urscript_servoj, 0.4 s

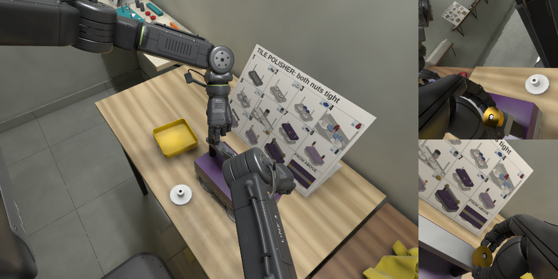R joints 33 29 -64 99 6 -75 71, 505 -100 171, 1 0 -100, 99 -14 1, 27, tips 13 19 104, 20 58 106, 5 59 105, -8 34 55, -18 32 50. L joints 60 25 -84 57 110 -75 -102, 497 113 171, -2 0 -100, 56 83 -1, 27, tips 13 -19 104, 20 -58 106, 5 -59 105, -8 -33 55, -18 -33 50. Torso joints 942. Base. Camera 213 -239 724, 38 49 -79, 80 -60 0
servoj([0.5730, 0.5058, -1.1163, 1.7276, 0.1068, -1.3144, 1.2448]) # right
rq_move(169) # right
set_thumb([0.013, 0.019, 0.104]) # right
set_index([0.020, 0.058, 0.106]) # right
set_middle([0.005, 0.059, 0.105]) # right
set_ring([-0.008, 0.034, 0.055]) # right
set_little([-0.018, 0.032, 0.050]) # right
servoj([1.0477, 0.4381, -1.4711, 0.9946, 1.9138, -1.3003, -1.7881]) # left
rq_move(169) # left
set_thumb([0.013, -0.019, 0.104]) # left
set_index([0.020, -0.058, 0.106]) # left
set_middle([0.005, -0.059, 0.105]) # left
set_ring([-0.008, -0.033, 0.055]) # left
set_little([-0.018, -0.033, 0.050]) # left
set_torso([0.942])
set_base([0.000, 0.000, 0.0000])

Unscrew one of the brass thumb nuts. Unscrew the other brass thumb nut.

servoj([0.6656, 0.6393, -1.2042, 1.7235, 0.3852, -0.9599, 0.8165]) # right
rq_move(236) # right
set_thumb([0.019, 0.064, 0.079]) # right
set_index([0.017, 0.033, 0.095]) # right
set_middle([0.004, 0.036, 0.094]) # right
set_ring([-0.008, 0.034, 0.053]) # right
set_little([-0.017, 0.032, 0.048]) # right
servoj([1.0099, 0.6208, -1.4920, 1.2881, 1.8478, -0.9188, -1.2863]) # left
rq_move(234) # left
set_thumb([0.018, -0.060, 0.083]) # left
set_index([0.017, -0.034, 0.097]) # left
set_middle([0.004, -0.038, 0.095]) # left
set_ring([-0.008, -0.033, 0.053]) # left
set_little([-0.017, -0.033, 0.048]) # left
set_torso([0.941])
set_base([0.000, 0.000, -0.0001])
